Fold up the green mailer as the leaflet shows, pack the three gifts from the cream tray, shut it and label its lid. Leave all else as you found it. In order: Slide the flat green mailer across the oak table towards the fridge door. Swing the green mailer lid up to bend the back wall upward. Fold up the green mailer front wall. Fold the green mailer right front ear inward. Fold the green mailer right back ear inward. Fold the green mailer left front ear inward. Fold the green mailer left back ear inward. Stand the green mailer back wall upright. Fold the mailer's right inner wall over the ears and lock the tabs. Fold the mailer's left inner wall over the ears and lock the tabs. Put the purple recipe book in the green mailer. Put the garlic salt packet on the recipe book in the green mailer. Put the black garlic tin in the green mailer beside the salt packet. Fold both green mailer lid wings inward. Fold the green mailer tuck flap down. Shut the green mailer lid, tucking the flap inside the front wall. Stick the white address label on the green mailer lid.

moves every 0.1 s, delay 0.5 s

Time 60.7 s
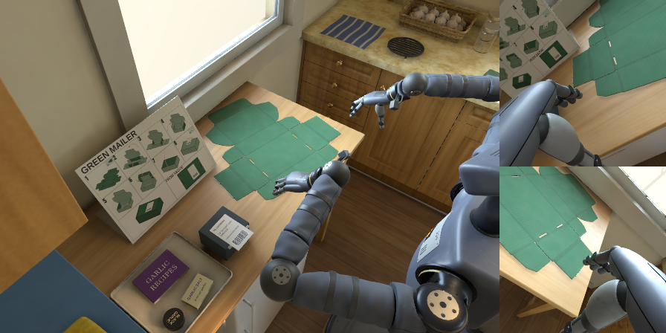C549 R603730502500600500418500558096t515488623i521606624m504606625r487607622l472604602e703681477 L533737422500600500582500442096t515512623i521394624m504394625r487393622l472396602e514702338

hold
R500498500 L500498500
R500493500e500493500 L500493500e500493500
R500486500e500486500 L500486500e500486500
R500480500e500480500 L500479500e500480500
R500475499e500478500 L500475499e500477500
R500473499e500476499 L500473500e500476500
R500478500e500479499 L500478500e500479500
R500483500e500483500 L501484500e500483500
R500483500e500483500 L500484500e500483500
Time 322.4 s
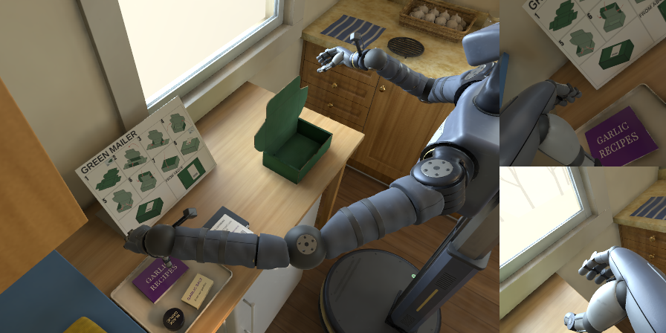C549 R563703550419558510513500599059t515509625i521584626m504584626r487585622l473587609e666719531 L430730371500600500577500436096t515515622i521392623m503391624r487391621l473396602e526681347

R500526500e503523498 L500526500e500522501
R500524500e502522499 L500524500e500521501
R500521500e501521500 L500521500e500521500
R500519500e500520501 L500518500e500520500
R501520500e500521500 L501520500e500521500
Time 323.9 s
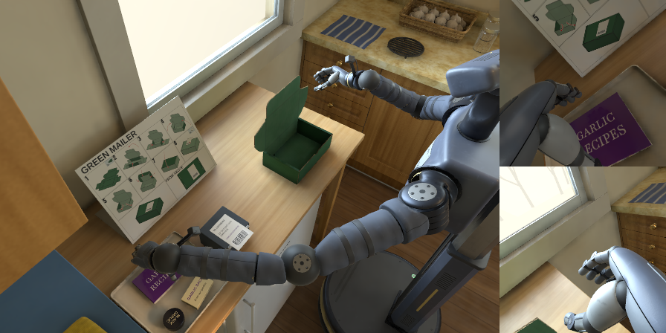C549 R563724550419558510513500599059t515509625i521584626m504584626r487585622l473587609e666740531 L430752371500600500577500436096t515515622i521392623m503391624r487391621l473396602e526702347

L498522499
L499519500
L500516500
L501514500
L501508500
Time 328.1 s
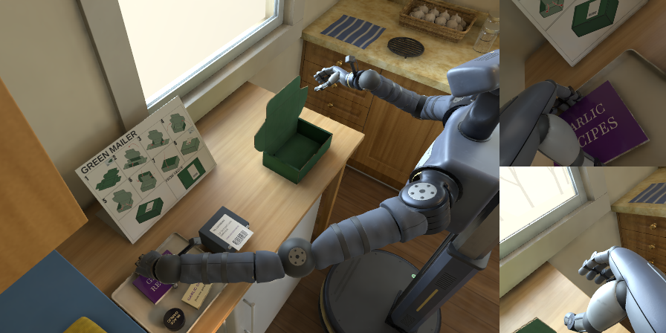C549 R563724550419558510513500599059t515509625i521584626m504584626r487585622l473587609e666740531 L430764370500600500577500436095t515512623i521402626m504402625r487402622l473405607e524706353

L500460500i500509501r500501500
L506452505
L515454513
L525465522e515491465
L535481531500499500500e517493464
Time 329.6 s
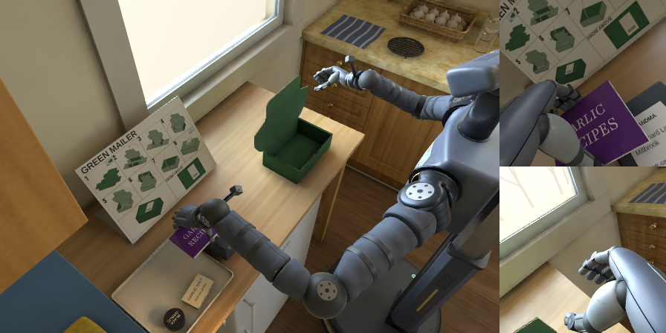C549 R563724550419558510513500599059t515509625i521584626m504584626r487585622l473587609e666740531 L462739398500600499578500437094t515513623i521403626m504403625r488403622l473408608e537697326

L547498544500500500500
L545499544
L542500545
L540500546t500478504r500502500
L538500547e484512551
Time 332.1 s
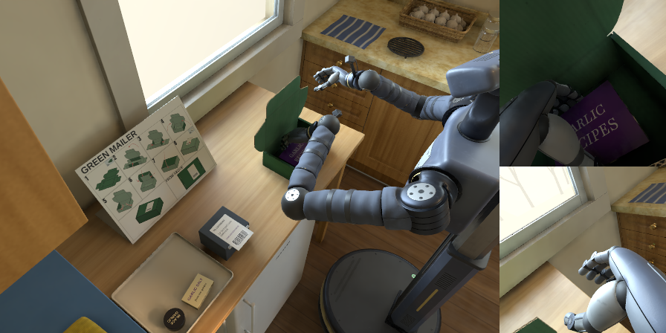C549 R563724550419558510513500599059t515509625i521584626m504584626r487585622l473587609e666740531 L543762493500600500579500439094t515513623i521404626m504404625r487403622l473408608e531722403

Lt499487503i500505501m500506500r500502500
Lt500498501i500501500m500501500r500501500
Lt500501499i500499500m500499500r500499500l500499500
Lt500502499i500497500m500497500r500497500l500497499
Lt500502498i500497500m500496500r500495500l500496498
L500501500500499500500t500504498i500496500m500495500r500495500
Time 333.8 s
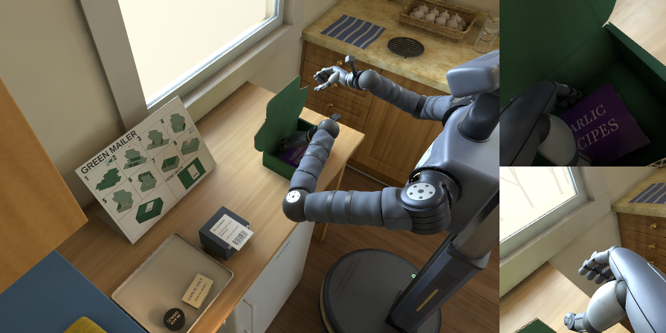C549 R563724550419558510513500599059t515509625i521584626m504584626r487585622l473587609e666740531 L543764493500600500580500439096t515516621i521393623m504393625r487392622l472397603e532723402

L499457500t500506499m500499500
L496453493e491477501
L486459478500499500500e486479484
L475471461e483484463
L466485448500498500500
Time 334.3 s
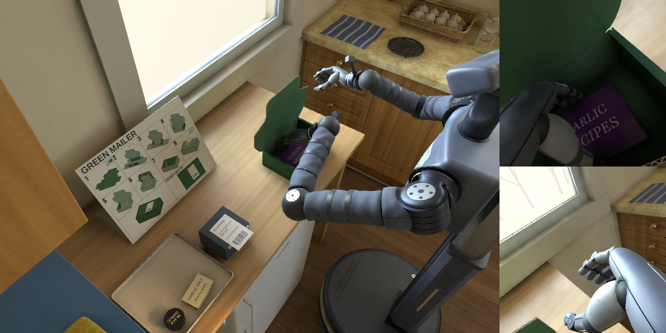C549 R563724550419558510513500599059t515509625i521584626m504584626r487585622l473587609e666740531 L543757493500600500580500440096t516511623i521394624m504393625r487392622l472395602e531720403

L461494441500497500500
L461499439
L462499440499498500500
L462498440500497500500e506487430
L461499440500497500500e511483430
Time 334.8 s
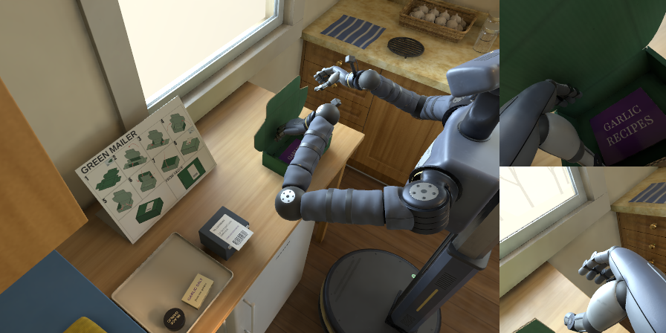C549 R563724550419558510513500599059t515509625i521584626m504584626r487585622l473587609e666740531 L533739478500600500581500441096t515513622i521393624m504393625r487392622l472395602e524711390

L461499439500497500500
L462499439
L462498439499498500500
L462499439499497500500
L462500439500497500500
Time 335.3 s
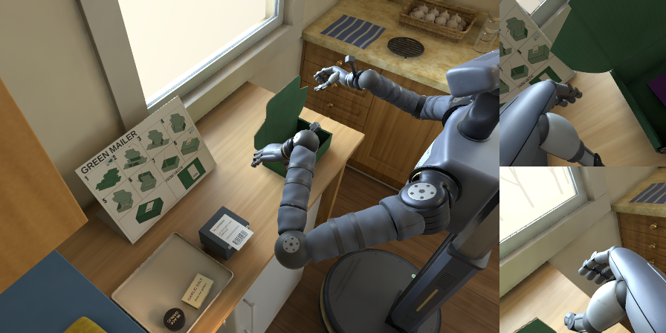C549 R563724550419558510513500599059t515509625i521584626m504584626r487585622l473587609e666740531 L513738446500600501583501445096t515513622i521393624m504393625r487392622l472395602e525707352

L462499439500498500500
L463499438500498500500
L463499438500497500500
L463500439
L463500439500498500500
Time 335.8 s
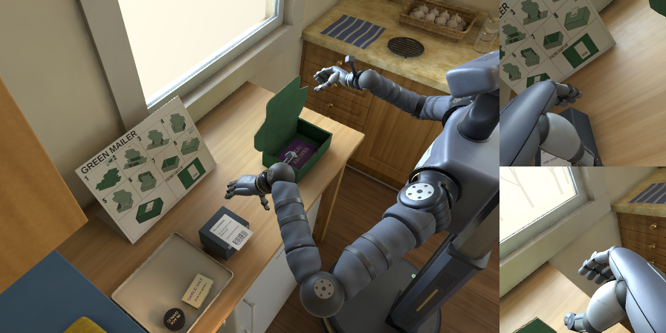C549 R563724550419558510513500599059t515509625i521584626m504584626r487585622l473587609e666740531 L492738413500600500586500449096t515513622i521393624m504393625r487392622l472395602e539696324

L462500439500497500500
L465504442
L470513451499498501500
L478524464
L489534482
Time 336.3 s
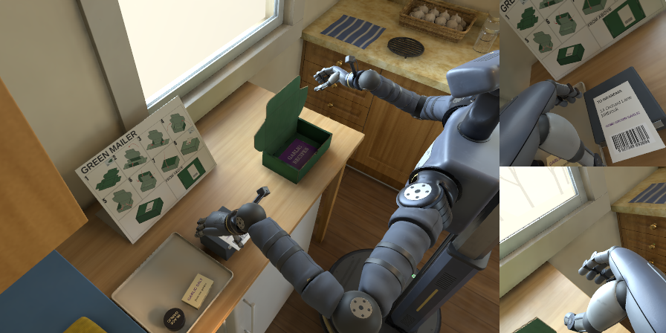C549 R563724550419558510513500599059t515509625i521584626m504584626r487585622l473587609e666740531 L472738380501600501588500452096t515513622i521393624m504393625r487392622l472395602e550686312

L497533495500500500500
L500519500
hold
hold
hold
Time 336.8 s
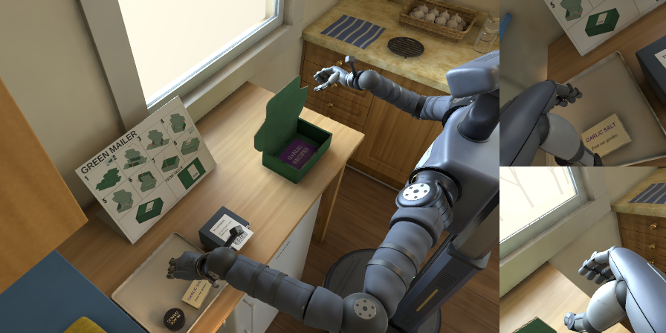C549 R563724550419558510513500599059t515509625i521584626m504584626r487585622l473587609e666740531 L459747358500600500589500455096t515513622i521393624m504393625r487392622l472395602e551687312

hold
hold
L500499501
hold
hold
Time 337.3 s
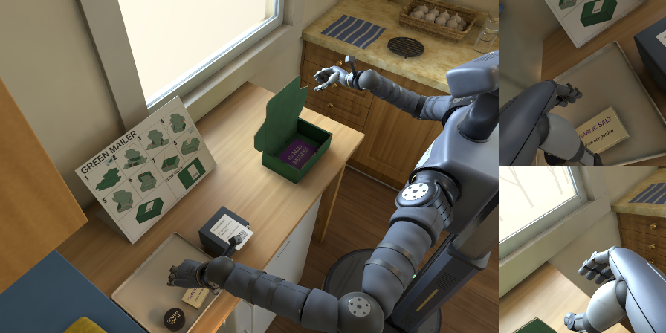C549 R563724550419558510513500599059t515509625i521584626m504584626r487585622l473587609e666740531 L459752358500600500589500455096t515513622i521393624m504393625r487392622l472395602e550688312

hold
L500503500t500490502i500505502m500506501r500508500l500505503
L500507500t500485502i500510502m500511501r500513500l500509505
L500509500t500485502m500511501r500512500
L500509500i500511500m500512500r500512500l501510504
L501509500500499500500i500510499m500511499r500505500l501509503
L501510500t500493499i500499500m500499500l500503501
L501512500t500490498i500497501m500496500
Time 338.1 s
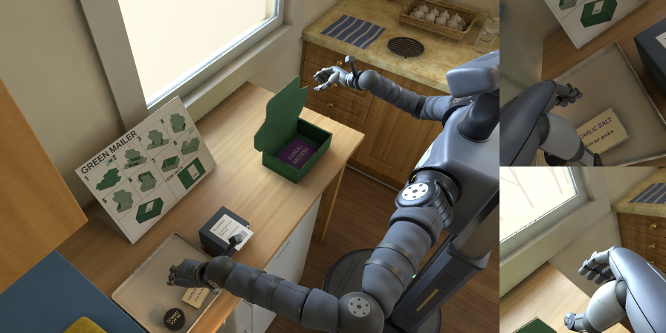C549 R563724550419558510513500599059t515509625i521584626m504584626r487585622l473587609e666740531 L459753358500600500589500455096t515510623i521395625m504396625r487396622l472397603e550688312

L500514500t499504499i500504500m500503500r500503500l500502501
L500514500t499501500i500504500m500505500r500504500l500503501
L500513500t500503500i500507499r500504500
L500508500t500501500i500498500
Lt500494500i500502500m500502500
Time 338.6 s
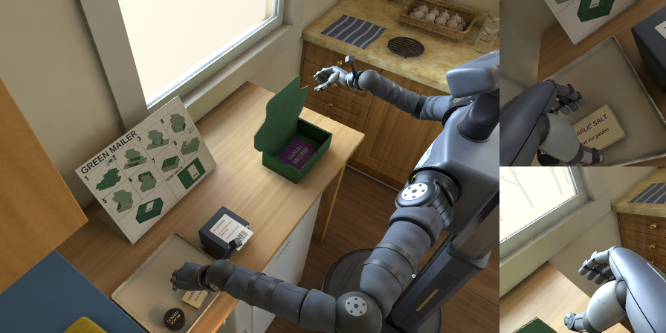C549 R563724550419558510513500599059t515509625i521584626m504584626r487585622l473587609e666740531 L459758358500600500590500455071t516494625i521407626m504408625r487409622l473409608e549689313

Lt501485499i500506500m500505499
Lt501479498i500511500m500506499
Lt501486499i500508500r500505500l500505500
L500501500t500493499i500508499m500507500r500510500l500510500
Li500509499r500510500
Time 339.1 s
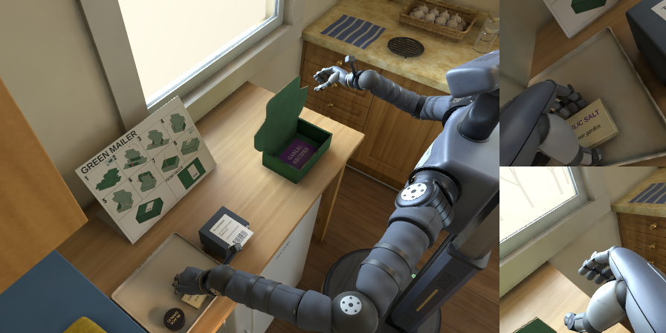C549 R563724550419558510513500599059t515509625i521584626m504584626r487585622l473587609e666740531 L459763358500600500590500455067t515494625i521411626m504412625r487413622l473411609e548691314

Lt500493499m500507500r500501500l500506500
Li500506500m500504500r500500499
Lt500490499m500503500
Lt500489499r500502500
L500499500
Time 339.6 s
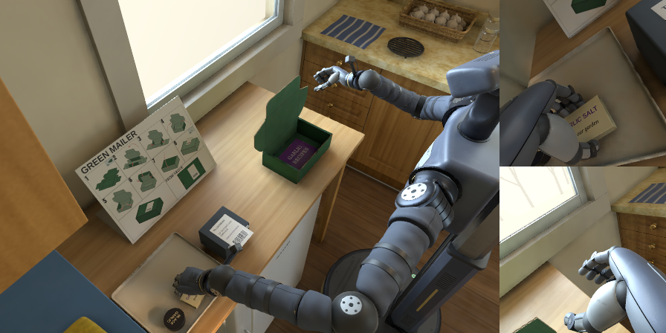C549 R563724550419558510513500599059t515509625i521584626m504584626r487585622l473587609e666740531 L459763358500600500590500455050t516483624i521417625m504417625r487418622l473419609e548691314

L500493500
L500483500
L500468500
L501458501
L506455508
L512459519500501500500
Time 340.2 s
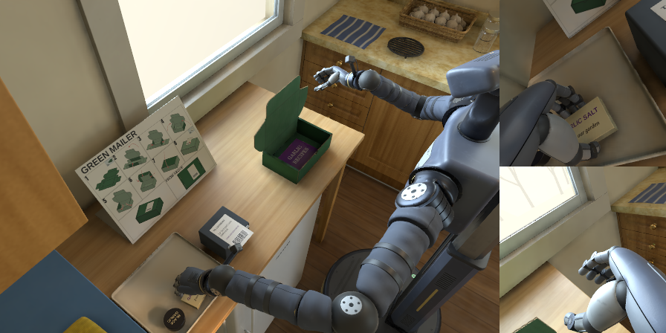C549 R563724550419558510513500599059t515509625i521584626m504584626r487585622l473587609e666741531 L459763358500600500590500455050t516484625i521419626m504419625r487419622l473422609e548690313

L520471534500502500500
L527486546
L531495552500502500500
L532498553500503500500
L532499553500503499500
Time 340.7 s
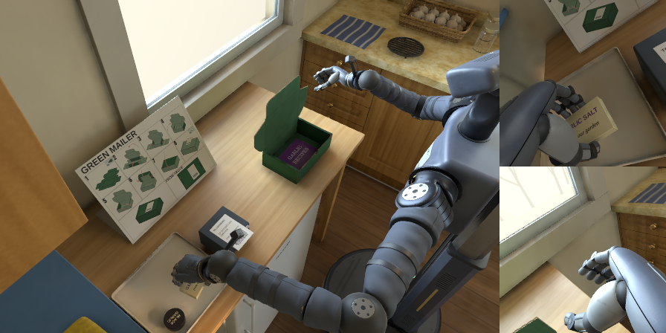C549 R563724550419558510513500599059t515509625i521584626m504584626r487585622l473587609e666740531 L461743362500600500589500455050t516484625i521419626m504419625r487419622l473422609e551686311

L532499553500503499500
L533499554e481513516
L533499554501502500500
L532498553501503500500
L533500552500503499500
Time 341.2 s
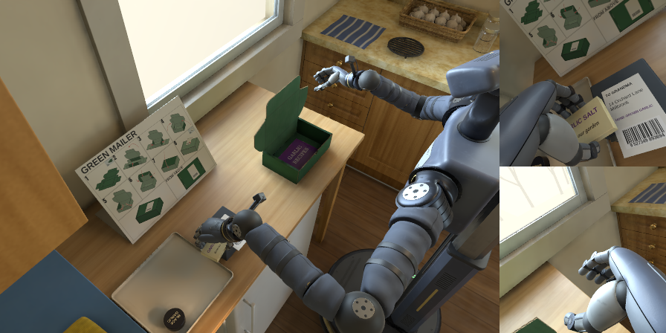C549 R563724550419558510513500599059t515509625i521584626m504584626r487585622l473587609e666740531 L477739388500600500587500451050t516484625i521419626m504419625r487419622l473422609e549688313

L532499552500502500500
L531499552500502500500t499490498e475518541
L531499551500503500500
L532499551
L532500549500502500500
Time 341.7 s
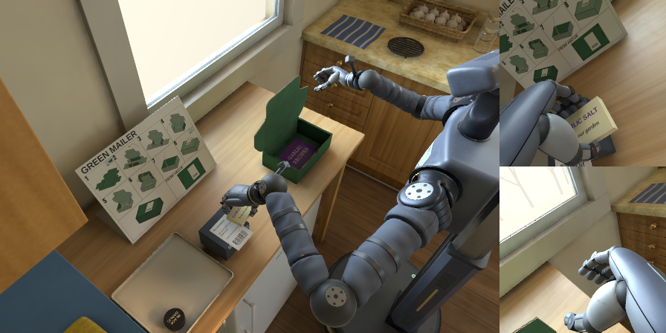C549 R563724550419558510513500599059t515509625i521584626m504584626r487585622l473587609e666740531 L494739416501600500585500447050t516484625i521419626m504419625r487419622l473422609e537697325

L531501548500502500500
L531501547500502500500
L531501546500502500500e493508554
L531501546500502500500e496504553
L530501546501502500500e500504554
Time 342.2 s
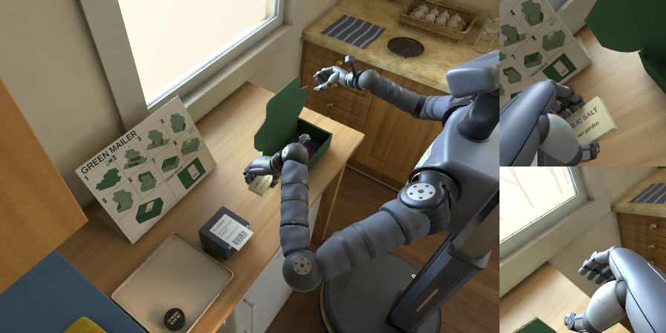C549 R563724550419558510513500599059t515509625i521584626m504584626r487585622l473587609e666740531 L511738444500600500583500444050t515484624i521419626m504419625r487419622l473422609e526707350

L531501546501502500500e504505553
L530503544500502500500e507504551
L525512537500502500500
L519523527
L510532514
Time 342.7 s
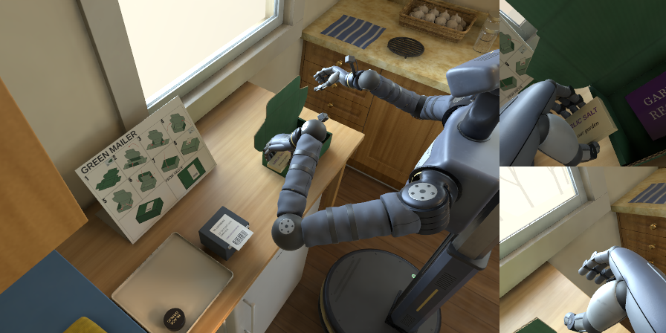C549 R563724550419558510513500599059t515509625i521584626m504584626r487585622l473587609e666740531 L527739469500600500581500441050t515484624i521419626m504419625r487419622l473422609e522711379

L503535504
L500530500
L500522499
L500517500
L500514500e501503497
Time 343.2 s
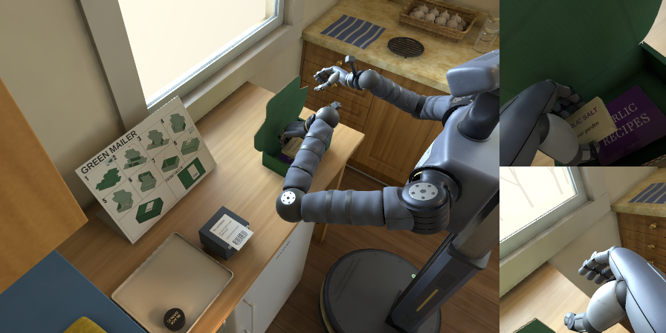C549 R563724550419558510513500599059t515509625i521584626m504584626r487585622l473587609e666740531 L539748486500600500580500439050t515484624i521419626m504419625r487419622l473422609e527716397

L500508499
hold
hold
hold
Lt500495500i500502500m500502500r500501500
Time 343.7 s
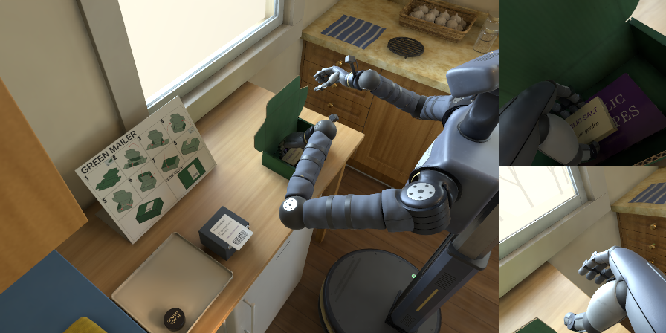C549 R563724550419558510513500599059t515509625i521584626m504584626r487585622l473587609e666740531 L539760486500600500580500439050t515484624i521419626m504419625r487419622l473422609e529722395

L500500500t499500500i500501500m500501500r500501500
Lt500502500i500498500m500498500r500498500l500498500
Lt500502500i500497500m500497500r500497500l500497500
Lt500503500i500495500m500495500r500495500l500495500
Lt500509500i500492500m500492500r500492500l500490500
Li500495500m500495500r500494500l500492500
hold
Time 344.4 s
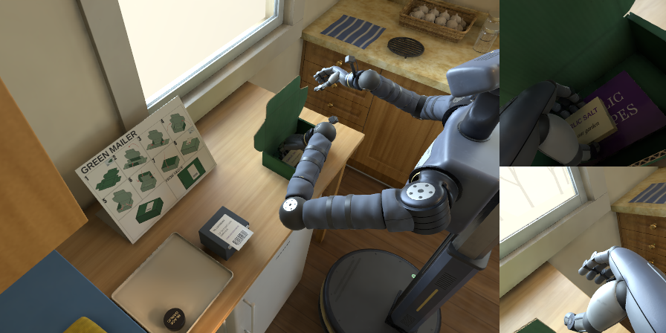C549 R563724550419558510513500599059t515509625i521584626m504584626r487585622l473587609e666740531 L539761486500600500580500439052t515486624i521418626m504419625r487419622l473422609e529722395

Ll500497499
hold
L500493500
L500481500
L500466500
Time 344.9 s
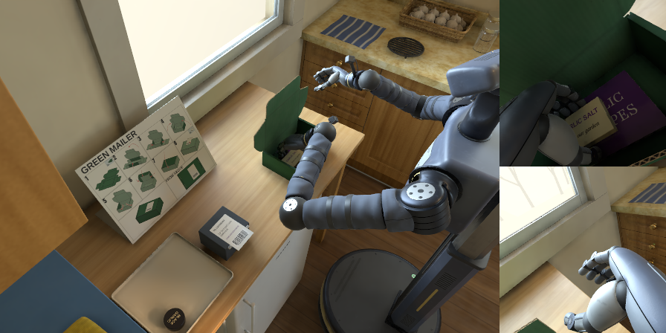C549 R563724550419558510513500599059t515509625i521584626m504584626r487585622l473587609e666740531 L539761486500600500580500439068t515494624i521411626m504411625r487410622l473411609e529722395

L499455498
L491457486500498500500
L478469467500496500500e487482471
L467483451500494500500
L461492443500492500500
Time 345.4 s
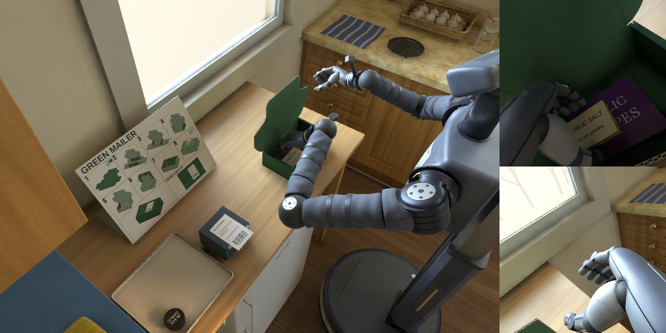C549 R563724550419558510513500599059t515509625i521584626m504584626r487585622l473587609e666740531 L539753486500600500580500440070t515496624i521411626m504411625r487410622l473409608e528719396

L460498441499492499500
L461498441499492500500
L462498442499493500500e506487436
L461498442500493500500e511484437
L461499441500493500500e516483439
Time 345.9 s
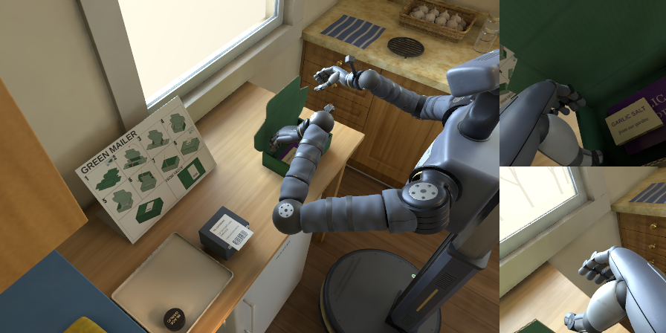C549 R563724550419558510513500599059t515509625i521584626m504584626r487585622l473587609e666740531 L526739467500600501585501447070t515496624i521411626m504411625r487410622l473409608e523712379

L461499440500494500500
L462499440500495500500
L463499440500495500500
L463499441500495500500
L462499441499495500500
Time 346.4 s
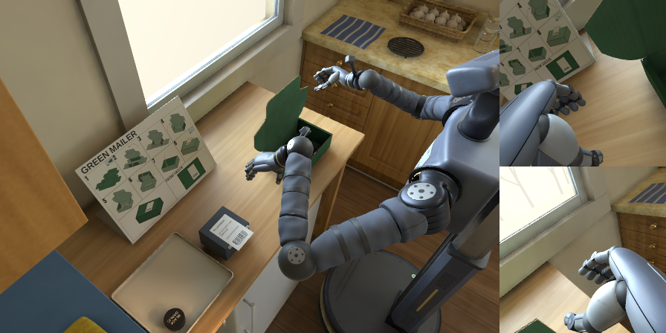C549 R563724550419558510513500599059t515509625i521584626m504584626r487585622l473587609e666740531 L505738436500600500591500458070t515496624i521411626m504411625r487410622l473409608e527705345

L462499440499495500500
L462500440500495500500
L462499440500495501500
L463499440500495501500
L463499440500495500500
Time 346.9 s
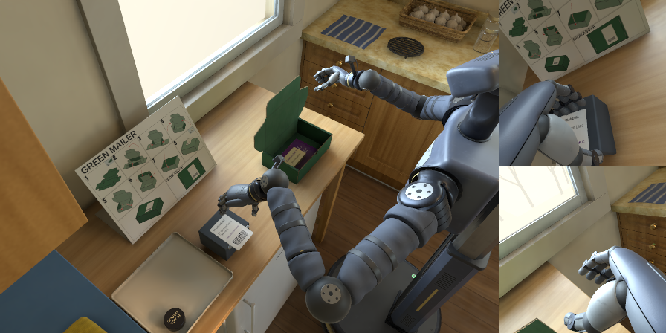C549 R563724550419558510513500599059t515509625i521584626m504584626r487585622l473587609e666740531 L485738404501600500594500467070t515496624i521411626m504411625r487410622l473409608e541695321

L462500441500495500500
L462499441500495500500
L463500441499495501500
L466506446499496501500
L471515454500496500500
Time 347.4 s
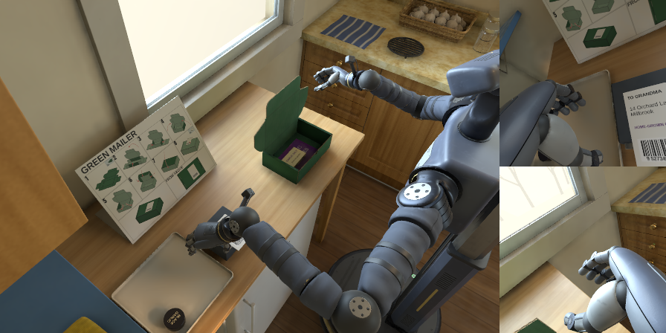C549 R563724550419558510513500599059t515509625i521584626m504584626r487585622l473587609e666740531 L465737372501600500597499475070t515496624i521411626m504411625r487410622l473409608e549687312

L480526469
L491536486
L498531497499500501500
L501515500
hold
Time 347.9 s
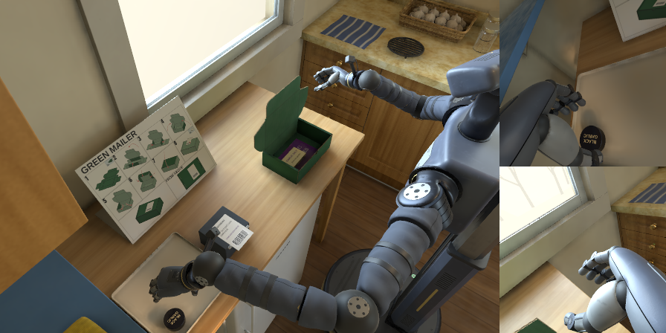C549 R563724550419558510513500599059t515509625i521584626m504584626r487585622l473587609e666740531 L447740342501600501599499483070t515496624i521411626m504411625r487410622l473409608e547690315

hold
hold
L500511499
L499521498
L499522498
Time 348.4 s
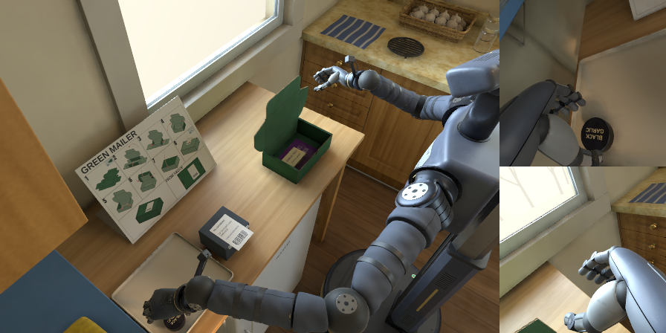C549 R563724550419558510513500599059t515509625i521584626m504584626r487585622l473587609e666740531 L444751339500600500599500484070t515496624i521411626m504411625r487410622l473409608e545693316

L500518499
L500515500
L501514500
L500508500
L500503500
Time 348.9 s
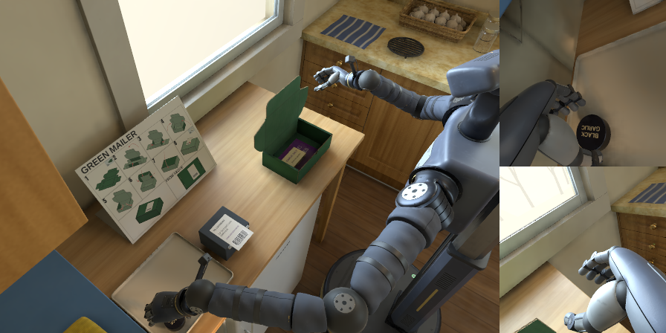C549 R563724550419558510513500599059t515509625i521584626m504584626r487585622l473587609e666740531 L444758338500600500599500484070t515496624i521411626m504411625r487410622l473409608e544695317

hold
hold
hold
hold
hold
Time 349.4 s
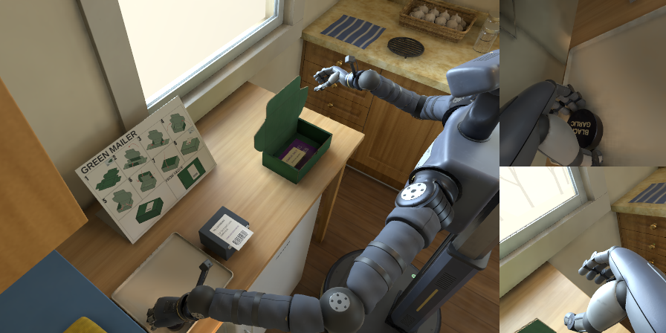C549 R563724550419558510513500599059t515509625i521584626m504584626r487585622l473587609e666740531 L444763338500600500599500484070t515496624i521411626m504411625r487410622l473409608e544696318

L500500499
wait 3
Lt500494500i500504500m500505500r500505500l500507501
hold
Li500504500m500505500l500506500
Lt500495500i500504500m500505500r500505500l500504500
Lt500495500i500504500m500505500r500505500l500504500
Li500504500m500505500r500505500l500505500
Lt500501500i500505500m500505500r500505500l500505500
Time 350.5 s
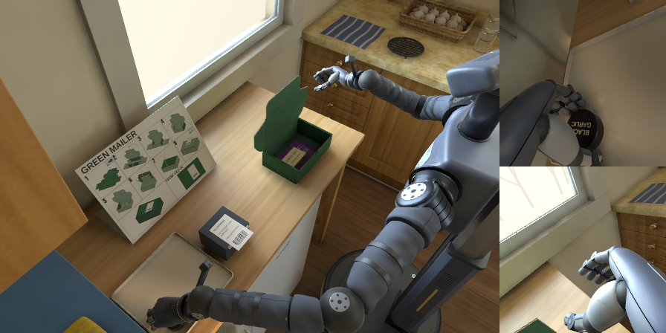C549 R563724550419558510513500599059t515509625i521584626m504584626r487585622l473587609e666740531 L444763338500600500599500484063t515492624i521414626m504414625r487414622l473414609e544696318

Lt500501500i500505500m500500499r500505500l500504500
Li500505500m500499500r500505500l500505500
Li500505500r500505500l500505500
Lt500498500i500501500m500501500r500502500l499500500
Lt500492500i500503500m500502500
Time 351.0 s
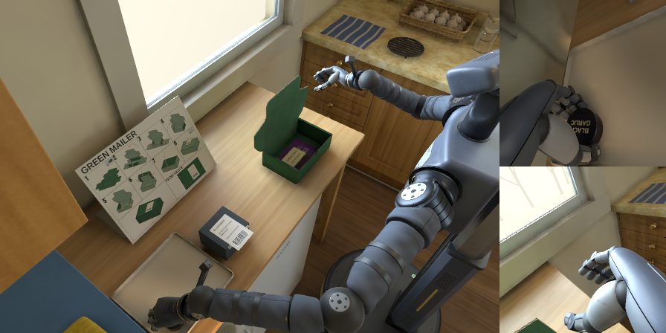C549 R563724550419558510513500599059t515509625i521584626m504584626r487585622l473587609e666740531 L444763338500600500599500484054t515488624i521419626m504419626r487420622l473421609e544696318

Lt501486499i500505499m500504499
Lt501484498i500508498m500504499
hold
Lt501485498i499510498m500506499r500502500l500502500
hold
hold
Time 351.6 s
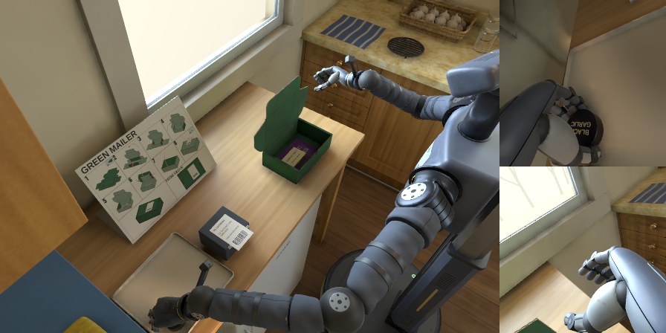C549 R563724550419558510513500599059t515509625i521584626m504584626r487585622l473587609e666740531 L444763338500600500599500484052t515488624i521422626m504419625r487426622l472424609e544696318

L501491500
L501481500t500485498r501503499
L500467500
L501458503
L507455511500501500500
L514460522500502500500t499485498i500510499r500501500
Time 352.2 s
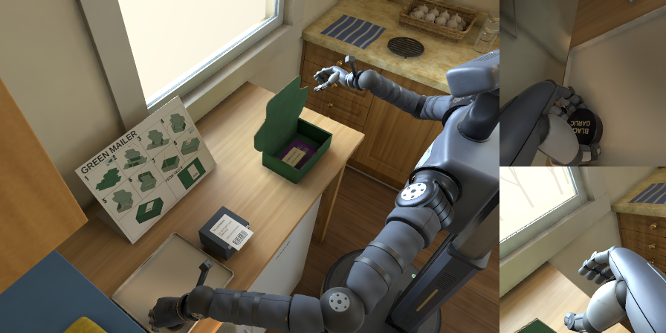C549 R563724550419558510513500599059t515509625i521584626m504584626r487585622l473587609e666740531 L444763338500600500599500484050t516487624i521422625m504420625r487426622l472426609e544696318

L523474536500503500500
L530488547500504500500
L534497553500505499500
L534499554500505499500
L533499554501505500500
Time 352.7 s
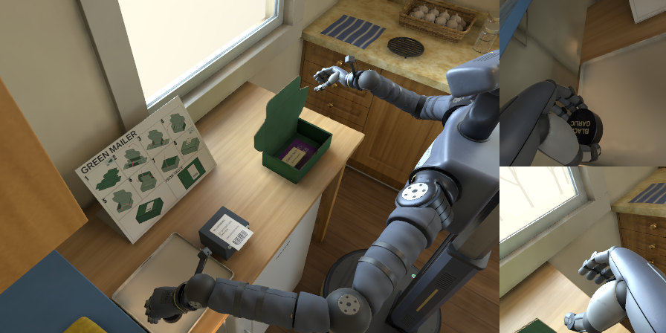C549 R563724550419558510513500599059t515509625i521584626m504584626r487585622l473587609e666740531 L446744341500600500599500483050t516487624i521423625m504420625r488427621l472426609e547690314

L533499554501505500500
L534499554500505499500
L534499554500506499500
L533499554500506500500e485511513
L534499554500505500500e483513516
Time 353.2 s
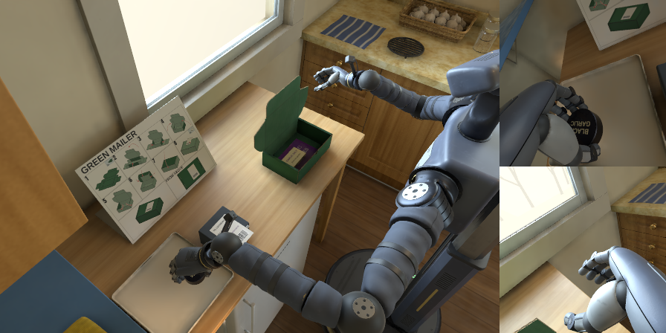C549 R563724550419558510513500599059t515509625i521584626m504584626r487585622l473587609e666740531 L462739366500600500597500476050t515487624i521423625m504420625r487427622l472426609e550686312

L534499554501505500500e480515522
L534500554500505499500e477518528
L533499554500505499500
L533499553500505499500
L534499552500505500500
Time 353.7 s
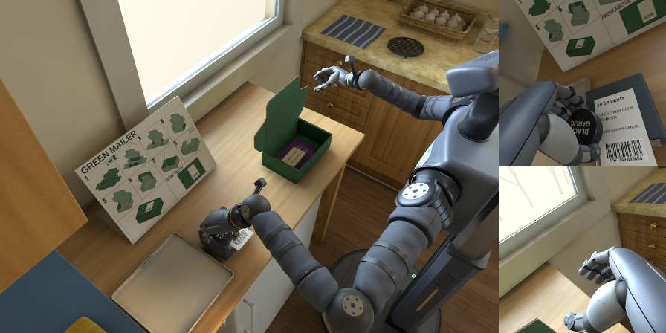C549 R563724550419558510513500599059t515509625i521584626m504584626r487585622l473587609e666740531 L480739395500600500594500466050t515487624i521423625m504420625r487427622l472426609e543692318

L534499552500505500500
L533500551500505500500
L532500549500504500500e484513551
L532500548500504500500e487510552
L533500548501504500500e490509552
